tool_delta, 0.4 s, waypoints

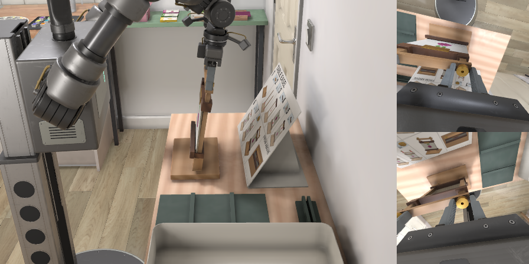R 17 532 1301, -14 99 -1, -5 -1 -100, 33. L 19 532 1466, -14 99 0, 6 1 100, 34. Base. Camera 840, -1 47 88, 100 3 0

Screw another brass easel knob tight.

R500500500501500393500 L500501501500501393500 B500500500
